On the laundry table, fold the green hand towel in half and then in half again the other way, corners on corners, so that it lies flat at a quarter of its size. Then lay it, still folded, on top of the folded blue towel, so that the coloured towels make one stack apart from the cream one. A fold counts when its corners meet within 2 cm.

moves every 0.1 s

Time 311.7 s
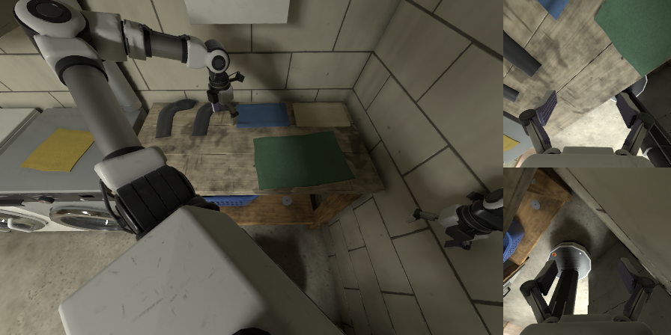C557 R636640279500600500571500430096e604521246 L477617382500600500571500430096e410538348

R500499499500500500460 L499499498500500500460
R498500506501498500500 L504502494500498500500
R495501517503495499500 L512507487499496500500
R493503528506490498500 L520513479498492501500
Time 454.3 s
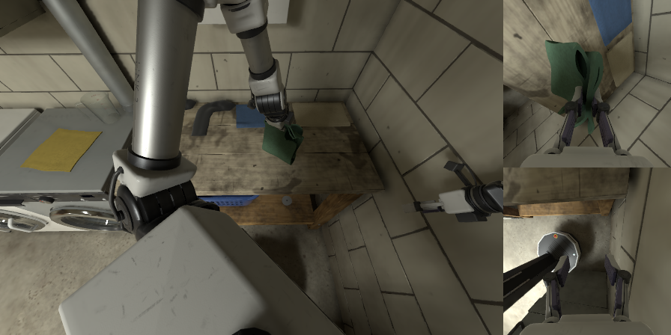C557 R628630294481596519598518504060e601518246 L532615369532583545544445571013e486498327

L515483546504515498500
L513490544504518499500
L512496542504520499500
L512497541504521498500
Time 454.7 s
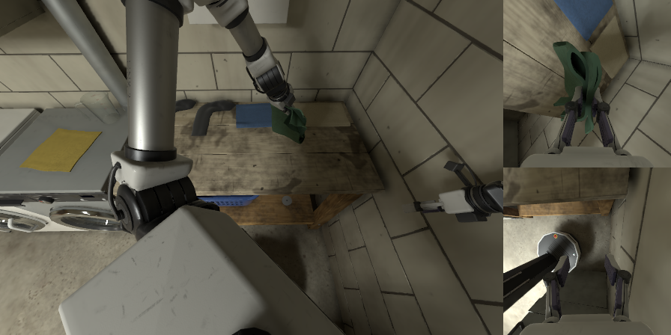C557 R628630293481596518598518504060e601518245 L539611388545581538559441555013e474503339

L515498543504521498500
L516498546505520498500
L517498547505518499500
L517497546505517499500
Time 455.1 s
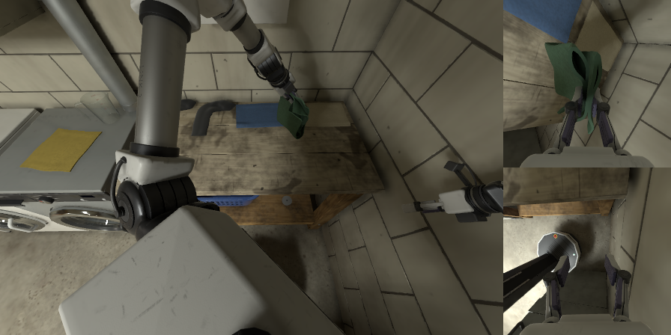C558 R628630293481597518598518504060e601518245 L545611406555578529569437536013e472513348

L515497538505514499500
L512497528505511498500
L507498514
hold
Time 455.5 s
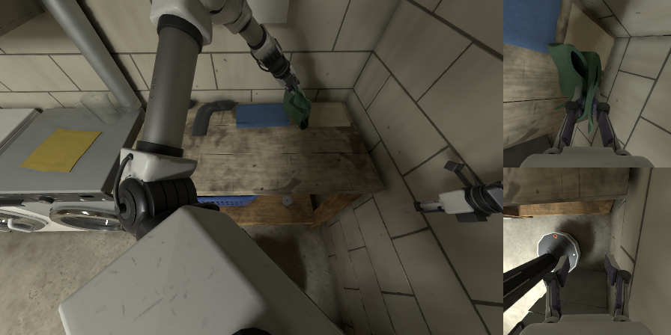C558 R628630293481597518598518504060e601518245 L549610416560576525572435524013e476520353

hold
hold
L500499498
hold
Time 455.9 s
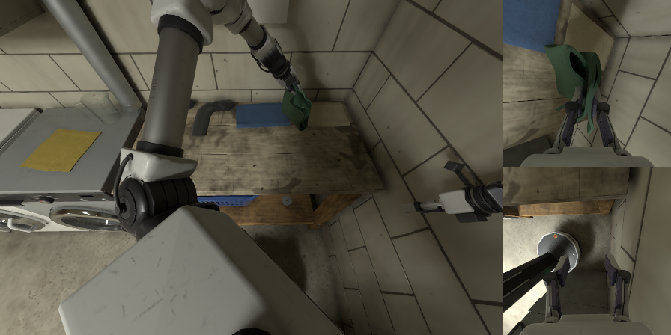C557 R628630293481597518598518504060e601518245 L549610416560576526572435524013e476520353

hold
L501499498
hold
hold
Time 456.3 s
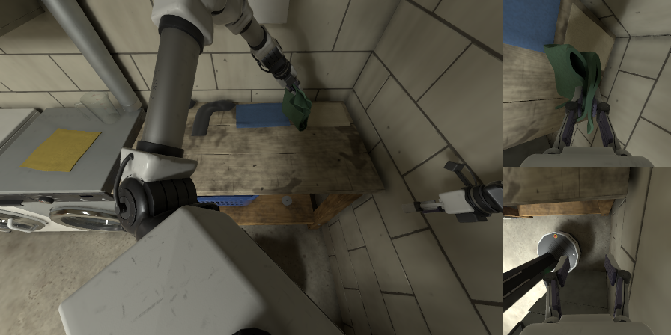C558 R628630293481597518598518504060e601518245 L550611416560576526572435524013e477521353

L500498498
hold
hold
hold
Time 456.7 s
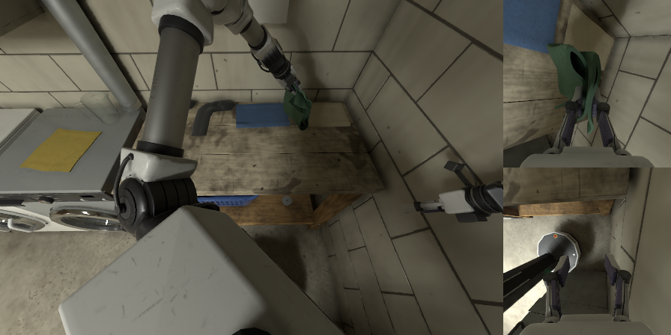C558 R628630293481597518598518504060e601518245 L550611416560576526572435524013e477520353

hold
hold
hold
hold
